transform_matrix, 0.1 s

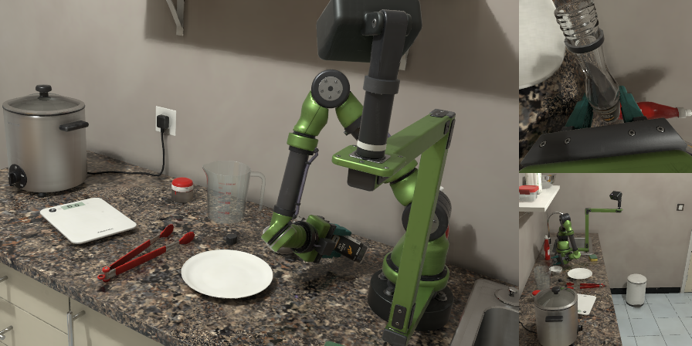R 195 -68 59, -29 -89 -35, -20 -30 93, 47. Camera -173 999 625, 46 -82 -35, -86 -51 8
matrix: 0.934 -0.205 -0.291 0.195 -0.343 -0.298 -0.891 -0.068 0.095 0.932 -0.348 0.059; gripper: 0.047

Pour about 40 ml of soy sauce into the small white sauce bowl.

matrix: 0.935 -0.204 -0.291 0.195 -0.343 -0.297 -0.891 -0.068 0.096 0.933 -0.347 0.060; gripper: 0.037
